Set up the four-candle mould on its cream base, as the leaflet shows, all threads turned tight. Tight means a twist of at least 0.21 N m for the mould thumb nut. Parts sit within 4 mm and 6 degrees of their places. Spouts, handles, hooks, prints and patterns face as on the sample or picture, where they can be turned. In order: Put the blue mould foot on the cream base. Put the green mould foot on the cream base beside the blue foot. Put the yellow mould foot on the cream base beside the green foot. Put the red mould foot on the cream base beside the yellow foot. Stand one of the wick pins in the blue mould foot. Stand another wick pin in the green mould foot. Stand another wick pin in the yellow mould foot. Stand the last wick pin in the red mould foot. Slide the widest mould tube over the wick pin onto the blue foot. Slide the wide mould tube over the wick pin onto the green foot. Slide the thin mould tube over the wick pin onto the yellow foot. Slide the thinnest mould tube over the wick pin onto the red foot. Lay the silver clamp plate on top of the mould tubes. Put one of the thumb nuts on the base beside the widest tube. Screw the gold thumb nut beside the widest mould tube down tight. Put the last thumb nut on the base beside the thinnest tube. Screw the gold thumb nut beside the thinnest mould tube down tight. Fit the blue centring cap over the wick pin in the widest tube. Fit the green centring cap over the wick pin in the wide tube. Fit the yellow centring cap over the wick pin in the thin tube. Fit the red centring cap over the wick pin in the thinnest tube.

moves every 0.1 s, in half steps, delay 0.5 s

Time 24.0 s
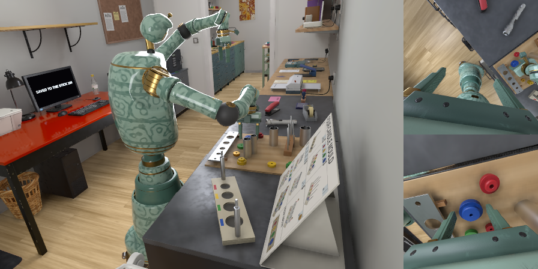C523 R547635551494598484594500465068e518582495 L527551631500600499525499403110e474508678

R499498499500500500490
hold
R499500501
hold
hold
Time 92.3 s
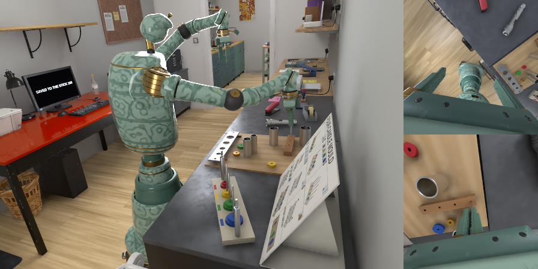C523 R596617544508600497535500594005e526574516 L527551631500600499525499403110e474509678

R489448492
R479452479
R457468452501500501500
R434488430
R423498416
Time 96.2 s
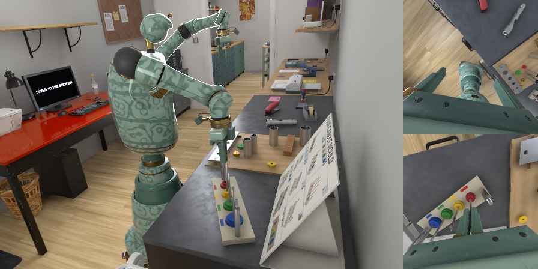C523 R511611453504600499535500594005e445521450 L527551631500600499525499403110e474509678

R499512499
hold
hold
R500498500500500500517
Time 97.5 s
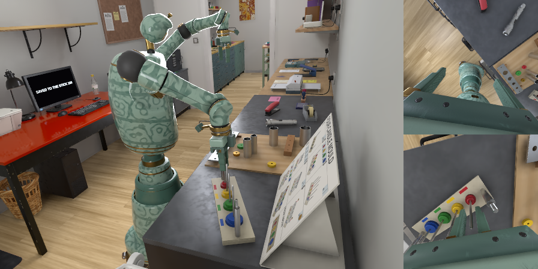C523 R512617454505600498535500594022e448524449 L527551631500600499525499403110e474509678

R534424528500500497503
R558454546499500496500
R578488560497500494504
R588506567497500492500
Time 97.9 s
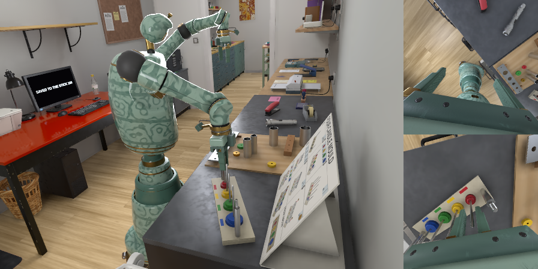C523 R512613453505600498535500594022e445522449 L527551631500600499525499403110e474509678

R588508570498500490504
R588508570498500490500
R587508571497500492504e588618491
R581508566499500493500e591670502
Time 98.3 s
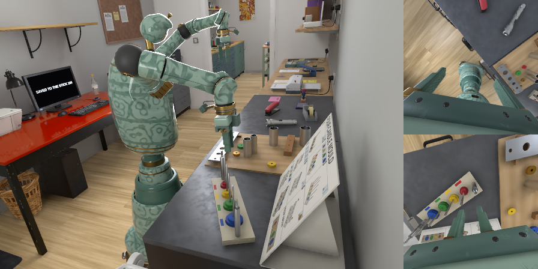C523 R521601461507600497535500594032e453522449 L527551631500600499525499403110e474509678

R576510557499502493504e585686527
R578508557497502492500
R584508566497500492504
R588506573496498490500
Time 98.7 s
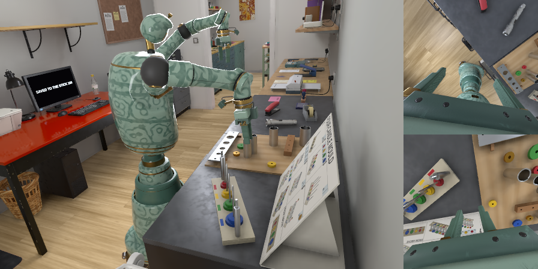C523 R538602474512599496534500594036e467532448 L527551631500600499525499403110e474509678

R588506573496500490503
R587506571496500490500
R588506570496500490504
R587506571497500492500e565524597
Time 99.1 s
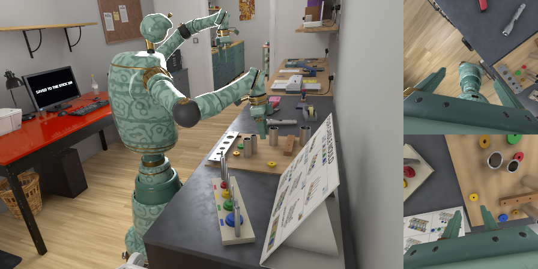C523 R557604489517598494535499594048e491571457 L527551631500600499525499403110e474509678

R587506571497498492504
R587506571496498490500
R587506571497500489503
R580510564497500489500
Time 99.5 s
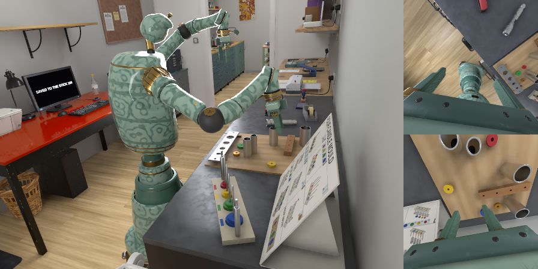C523 R576605504523597492535500594055e508579475 L527551631500600499525499403110e474509678

R571518556496498490500
R550522538
R521522515
R506514503
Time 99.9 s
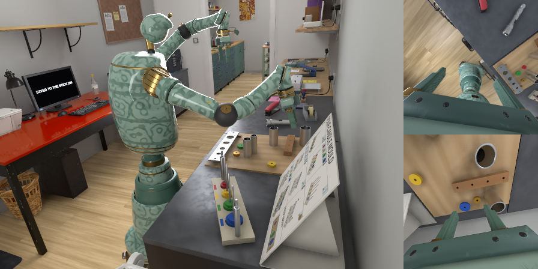C523 R595607519527596490535500594062e520579497 L527551631500600499525499403110e474509678

R500506500500500497500
hold
hold
hold
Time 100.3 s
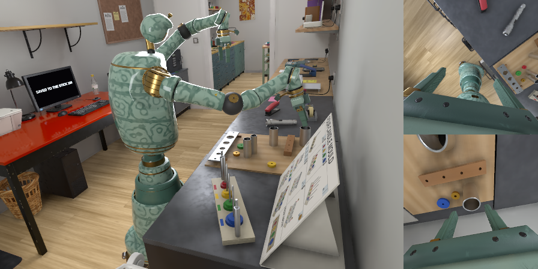C523 R608610529531594489535500594062e525576509 L527551631500600499525499403110e474509678

R499500499
R499512499
R497524497
R497528497
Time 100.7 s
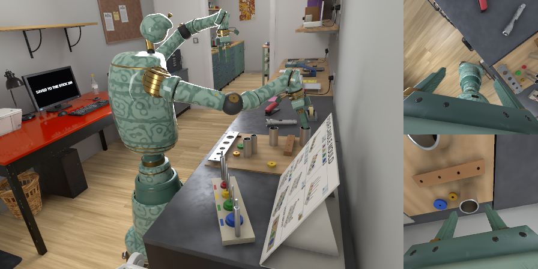C523 R608612529532594488535500594062e525576509 L527551631500600499525499403110e474509678

R499524499
R499524499
R499522501
R499512501
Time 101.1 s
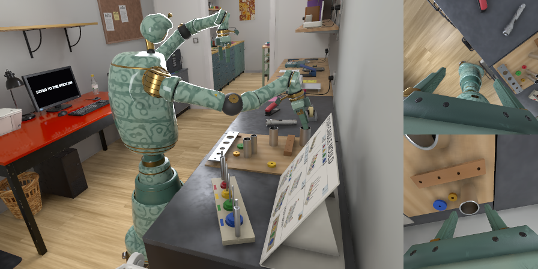C523 R608615529532594488535500594062e524578509 L527551631500600499525499403110e474509678

hold
hold
R500498500500500500460
R500500500500500500460
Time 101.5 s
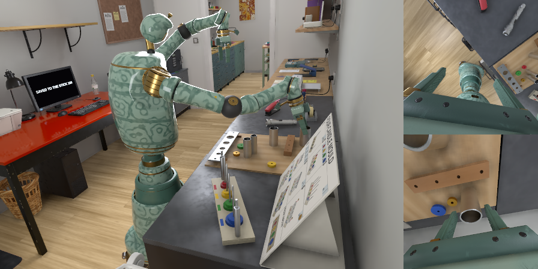C523 R608620529532594488535500594062e523579509 L527551631500600499525499403110e474509678

R500500500500500500460
R497500500500500500490
R497500500500500500490
R499500499500500500490
hold
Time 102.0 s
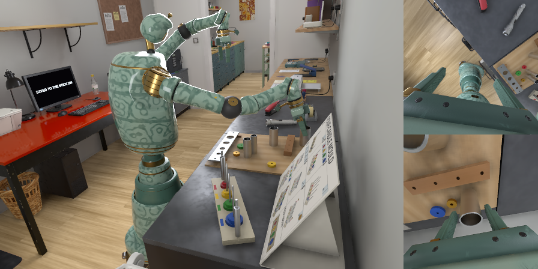C523 R608621529532594488535500594050e523580509 L527551631500600499525499403110e474509678

hold
hold
hold
R500480500
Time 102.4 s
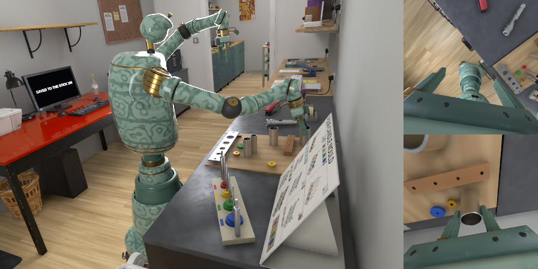C523 R608621529532594489535499594045e523580509 L527551631500600499525499403110e474509678

R497462497
R484450482500506500500
R470452459500514500500
R454462438500520500500
R441474423500524500500
R435478414500528500500
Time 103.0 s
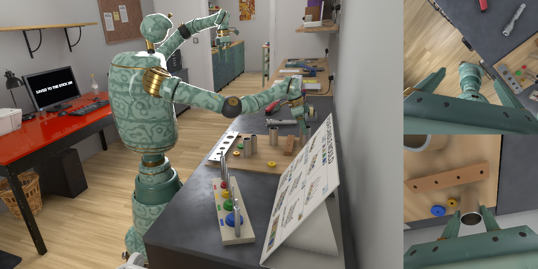C523 R608618529532594488535500594045e524579509 L527551631500600499525499403110e474509678

R434478413499530501500
R434478413499528501500
R434478413499528501500
R434478413500528503500
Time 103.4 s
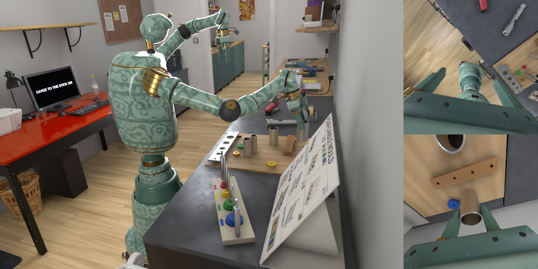C523 R599610516531594484547499588045e519582496 L527551631500600499525499403110e474509678

R433478414501528501500
R433478414500528500500
R433478414499530501500
R434478413500530503500
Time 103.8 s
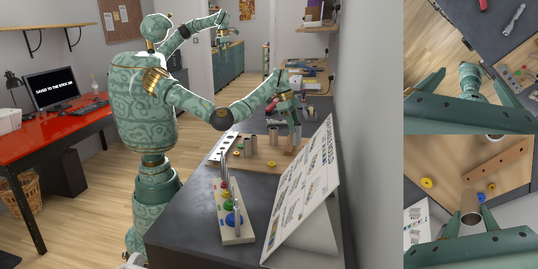C523 R585605498527594478564499576045e510582479 L527551631500600499525499403110e474509678

R434478413501528501500
R433478414500528500500
R433478414500528500500
R431476416500528500500
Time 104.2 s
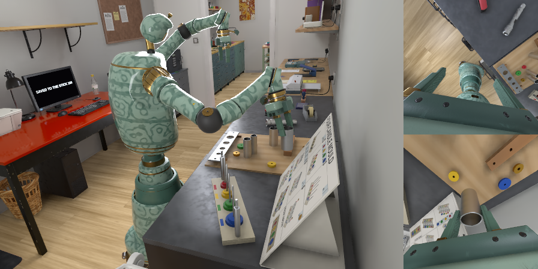C523 R572601481523594473577499563045e501577466 L527551631500600499525499403110e474509678

R433474417499528501500
R435474417500528500500
R434476416500528500500
R433476414500528500500
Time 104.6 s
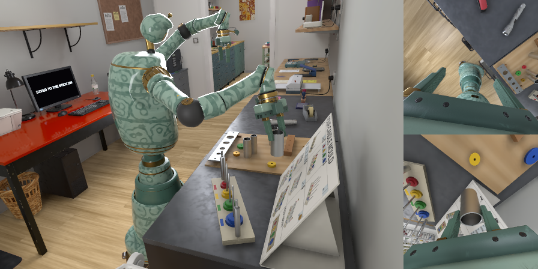C523 R558597463516594469589499545045e486564453 L527551631500600499525499403110e474509678

R433476417500528500500
R433476417500528500500
R434478419499528501500
R434478419499526501500
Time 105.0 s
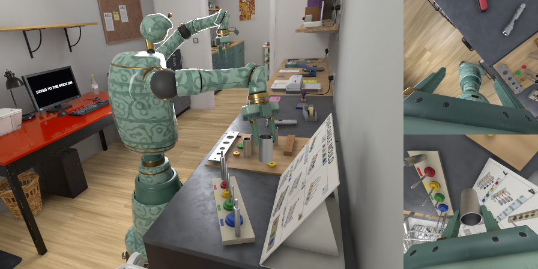C523 R542592442508594467597500523045e467533447 L527551631500600499525499403110e474509678

R435480420499526501500
R441488426500524500500
R451500441500520500500
R471510466497512500500
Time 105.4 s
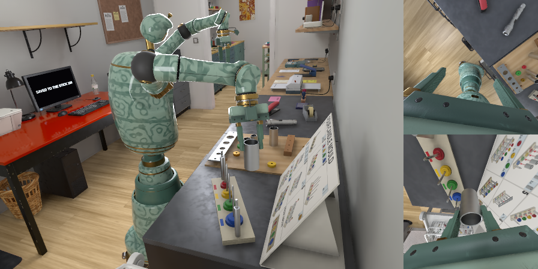C523 R528588424501594466600499502045e456524449 L527551631500600499525499403110e474509678

R491514489
R499510499
hold
hold
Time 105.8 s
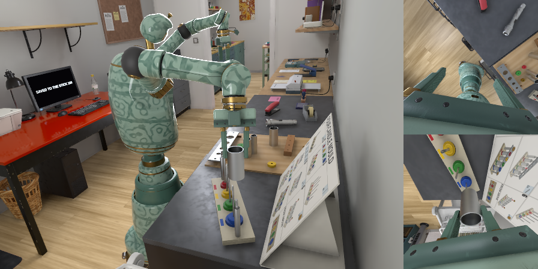C523 R515586408495594467599500484045e450521449 L527551631500600499525499403110e474509678

hold
hold
hold
hold
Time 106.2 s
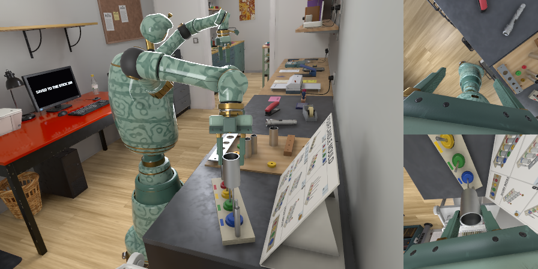C523 R514588406494594466598500483045e450522449 L527551631500600499525499403110e474509678

R501508501503500500500
R501520501506500500500
R500538500
R500554500
R500564500
R499566501
R497566500
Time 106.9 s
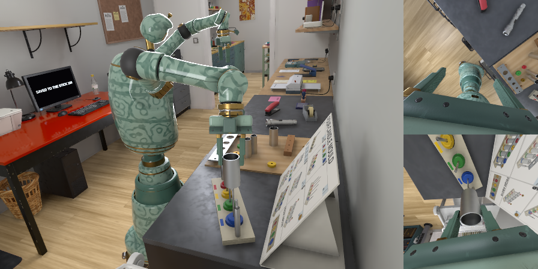C523 R514590406494594467598500483045e451523449 L527551631500600499525499403110e474509678

R497562500
R499544501
R499528501e506518494
R499518501
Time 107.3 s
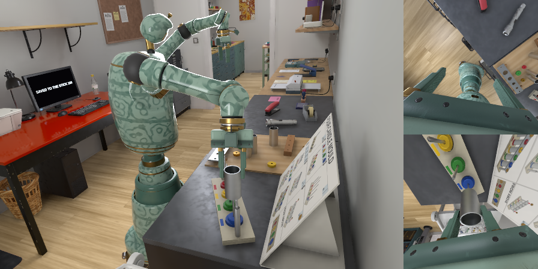C523 R514602406494595468598500483045e453528447 L527551631500600499525499403110e474509678

R499514499
R499512499
R500512500
R499514499
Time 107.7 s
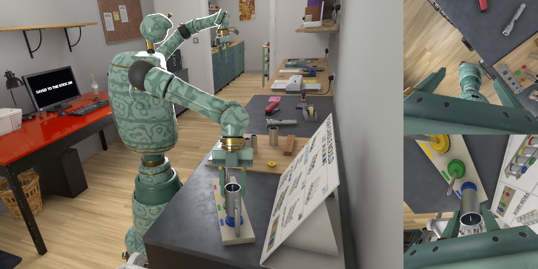C523 R514614406494595468598500482045e455532446 L527551631500600499525499403110e474509678

R499520499
R497522497
R497522497
R497522497
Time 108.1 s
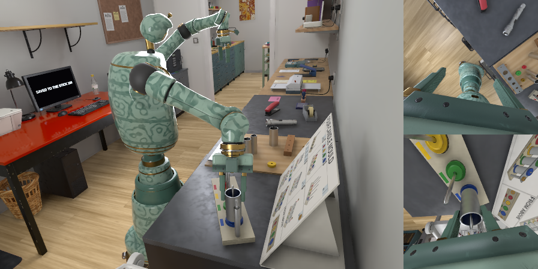C523 R514617406495595468598500482045e456533446 L527551631500600499525499403110e474509678

hold
hold
R499512499
R500502500503500503511
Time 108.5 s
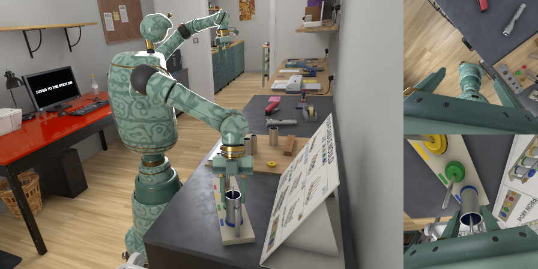C523 R514619406495594468598499482045e457534445 L527551631500600499525499403110e474509678

R499500501
hold
hold
hold
R500500500
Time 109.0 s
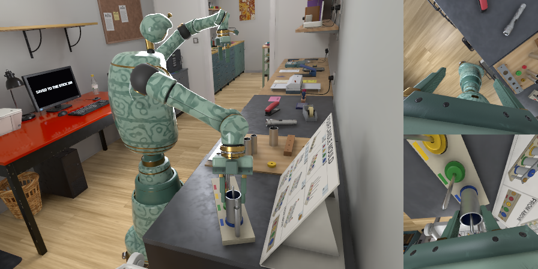C523 R514619406495594467598499482045e456534446 L527551631500600499525499403110e474509678

hold
hold
hold
R501472501
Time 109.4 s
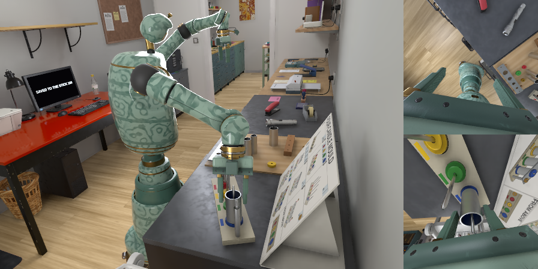C523 R514619406494595469598500482056e457534445 L527551631500600499525499403110e474509678

R507450507
R531456531
R559474555501500499500
R574490570
